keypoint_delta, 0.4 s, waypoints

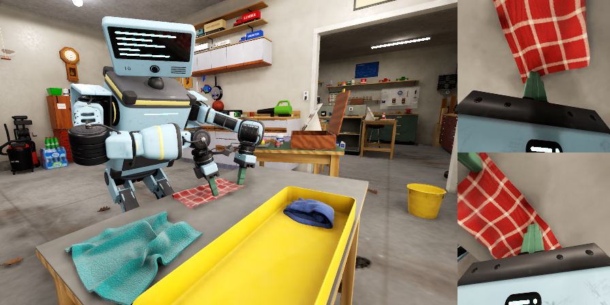R -56 286 760, 25 96 11, 37 1 -93, 0. L 42 287 876, -20 98 -9, -36 1 93, 0. Base. Camera 302, 0 18 98, 100 2 0

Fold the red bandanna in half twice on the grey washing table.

R500503499499500500499500500 L497502495500501504501501504 B500500500
